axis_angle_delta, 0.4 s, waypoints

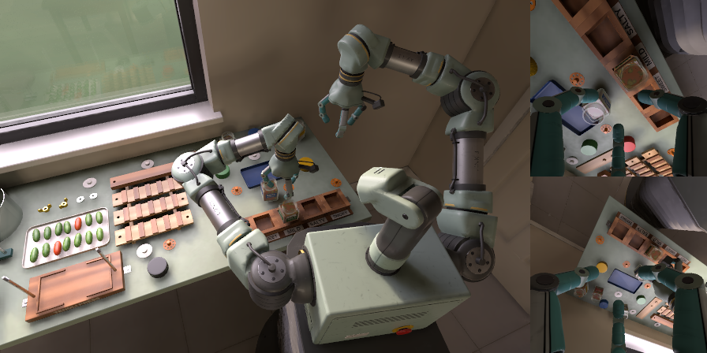R 450 -40 342, 0 0 -100, -25 97 0, 62, tips 0 -39 141, 34 19 141, -34 19 141. L 402 121 136, -3 -1 -100, -99 -11 3, 63, tips 0 39 141, 35 -20 141, -34 -20 141. Base. Camera -208 271 929, 64 -9 -76, -14 -99 1

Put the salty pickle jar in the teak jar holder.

right position: 0.0 0.0 0.0; gripper: 6.3; thumb: 0.0 -0.1 0.1; index: 0.0 0.0 0.1; middle: 0.0 0.0 0.1
left position: 6.7 3.0 -1.5; rotation: 0.04 -0.04 1.00 29.6; gripper: 6.2; thumb: 0.0 0.0 0.0; index: -0.1 0.0 0.0; middle: 0.0 0.0 0.0
